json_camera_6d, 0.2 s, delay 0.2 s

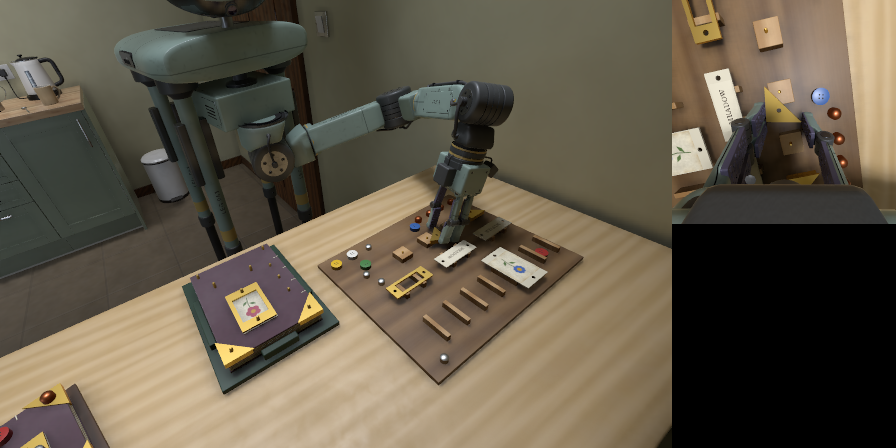R 218 6 698, -14 86 50, -38 -51 77, 45. Base. Camera 1324, -10 -81 -58
{"arm": {"position": [0.218, 0.006, 0.698], "rotation": [-0.913, 0.087, -0.398, -0.384, -0.511, 0.769], "gripper": 0.045}, "base": [0.000, 0.000, 0.000]}

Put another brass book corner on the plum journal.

{"arm": {"position": [0.219, -0.002, 0.693], "rotation": [-0.913, 0.087, -0.398, -0.384, -0.512, 0.768], "gripper": 0.041}, "base": [0.000, 0.000, 0.000]}
